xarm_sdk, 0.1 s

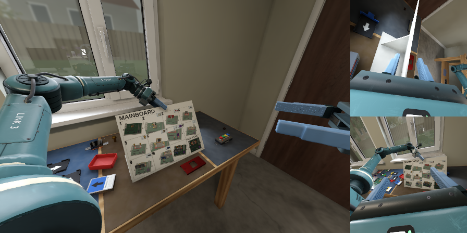R 392 -40 386, 14 99 -7, 99 -14 -1, 110. L 574 378 257, 40 -65 -64, -44 -75 49, 46. Base. Head 29 26. Camera 110 45 482, 79 44 -43, 49 -87 0
right.set_servo_cartesian([391.6, -40.4, 386.5, -171.9, -86.0, 73.8])
right.set_gripper_position(850)
left.set_servo_cartesian([574.1, 378.5, 257.0, 142.6, -36.1, -6.0])
left.set_gripper_position(357)
base.move(0.0, 0.0, 0.0)
head.move(29.1, 25.7)

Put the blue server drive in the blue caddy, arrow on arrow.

right.set_servo_cartesian([391.7, -40.6, 386.5, -172.0, -86.0, 73.8])
left.set_servo_cartesian([573.3, 375.8, 252.0, 142.6, -36.1, -6.0])
base.move(0.1, -0.1, 0.0)
